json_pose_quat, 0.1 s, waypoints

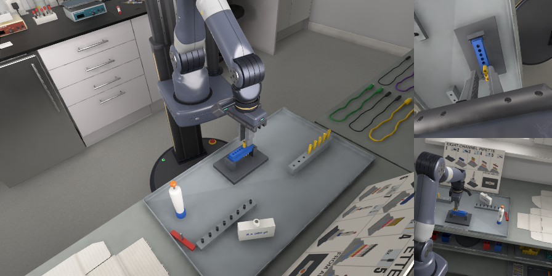R 472 14 106, 0 0 -100, -97 -25 0, 20. Base. Camera 990 -292 669, -69 25 -68, 41 91 -8
{"arm": {"position": [0.472, 0.014, 0.106], "rotation": [0.001, 0.791, -0.612, 0.001], "gripper": 0.020}, "base": [0.000, 0.000, 0.000]}

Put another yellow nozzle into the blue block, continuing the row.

{"arm": {"position": [0.487, 0.044, 0.116], "rotation": [0.000, 0.793, -0.609, -0.001]}}
